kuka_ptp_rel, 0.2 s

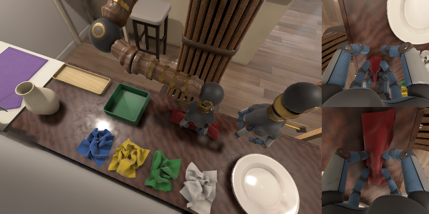R joints 22 59 -106 103 59 -84 -46, 484 65 40, -6 0 -100, -68 73 4, 61, tips 0 -40 179, 40 0 179, 0 40 179, -40 0 179. L joints 72 66 -110 127 59 -90 -76, 485 277 129, 0 0 -100, 71 71 0, 50, tips 0 35 178, 35 0 179, 0 -35 179, -35 0 178. Torso joints 453. Base. Camera 817 0 745, -44 -15 -88, -36 93 2

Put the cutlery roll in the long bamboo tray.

R: PTP_REL {A1 0.21, A2 0.11, A3 -0.21, A4 0.55, A5 -0.46, A6 -0.11, A7 0.40}
R: GRIP(70.3)
R: SET_thumb({thumb_x 0.0, thumb_y -2.5, thumb_z 0.0})
R: SET_index({index_x 2.4, index_y 0.0, index_z 0.0})
R: SET_middle({middle_x 0.0, middle_y 2.5, middle_z 0.0})
R: SET_ring({ring_x -3.4, ring_y 0.0, ring_z 0.0})
L: GRIP(49.8)
